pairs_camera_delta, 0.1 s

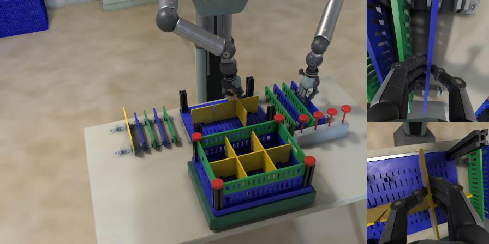R 245 -138 1949, 20 48 86, 95 -29 -6, 0, tips 0 -8 142, 23 7 147, 0 8 147, -23 9 147. L 628 -117 2014, 6 76 65, 96 -21 16, 2, tips 0 12 144, 23 -8 146, 0 -8 146, -23 -8 146. Base. Camera 1314, -6 -76 -65

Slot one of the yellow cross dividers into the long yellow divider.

R: position x=+1 y=+3 z=+2 rotation rx=+0.1 ry=+0.3 rz=+0.4 thumb thumb_x=+0 thumb_y=+25 thumb_z=-15 index index_x=+0 index_y=-18 index_z=-9 middle middle_x=+0 middle_y=-17 middle_z=-8 ring ring_x=+0 ring_y=-18 ring_z=-9 | L: position x=+0 y=+0 z=+0 grip=-2 thumb thumb_x=+0 thumb_y=-26 thumb_z=-15 index index_x=+0 index_y=+16 index_z=-7 middle middle_x=+0 middle_y=+18 middle_z=-9 ring ring_x=+0 ring_y=+16 ring_z=-7 | base forward=+0 left=+0 turn_left=+0.0
